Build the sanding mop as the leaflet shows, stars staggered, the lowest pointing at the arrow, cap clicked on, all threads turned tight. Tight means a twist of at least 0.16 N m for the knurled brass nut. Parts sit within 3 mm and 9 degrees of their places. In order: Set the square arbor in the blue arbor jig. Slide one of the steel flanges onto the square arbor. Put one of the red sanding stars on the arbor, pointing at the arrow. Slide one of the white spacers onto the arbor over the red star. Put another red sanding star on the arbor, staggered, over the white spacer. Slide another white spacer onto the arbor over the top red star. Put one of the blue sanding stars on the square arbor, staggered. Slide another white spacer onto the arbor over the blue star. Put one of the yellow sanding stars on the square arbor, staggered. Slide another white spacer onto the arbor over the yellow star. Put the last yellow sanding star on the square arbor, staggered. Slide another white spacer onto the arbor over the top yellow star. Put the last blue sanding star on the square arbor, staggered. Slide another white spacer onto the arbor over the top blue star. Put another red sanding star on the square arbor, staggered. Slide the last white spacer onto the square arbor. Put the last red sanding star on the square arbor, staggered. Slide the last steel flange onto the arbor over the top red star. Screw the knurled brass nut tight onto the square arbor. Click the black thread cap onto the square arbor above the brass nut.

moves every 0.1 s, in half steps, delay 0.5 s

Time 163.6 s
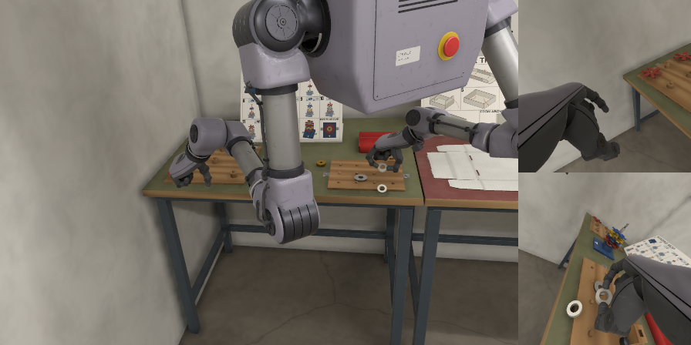C529 R573663538488599511417484553011t515527608i522562609m505544565r488541557l473539553e633605446 L437643501512595529596497472036t515489624i524418626m505457574r489460566l473462560e500618415

R393448561479490501500
R392452559479490501500
R386456557477490500500
R385462553479490501500
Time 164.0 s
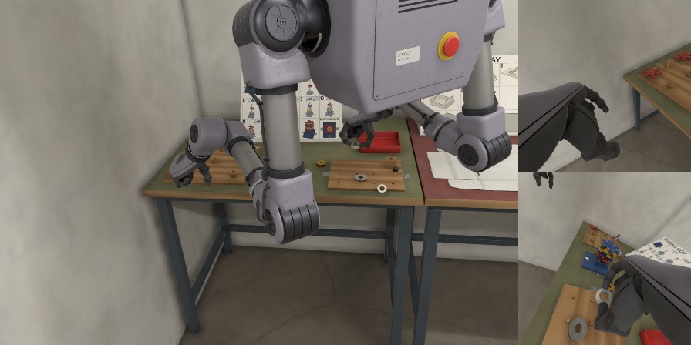C529 R555649552485599496414489551011t515527608i522562609m505544563r488542556l472540551e613617466 L437643501511595529596497472036t515489624i524418626m505457574r489460566l473462560e500618415

R380466549479490501500
R388474541481490501500
R407484534484492500500
R436502523490496499500
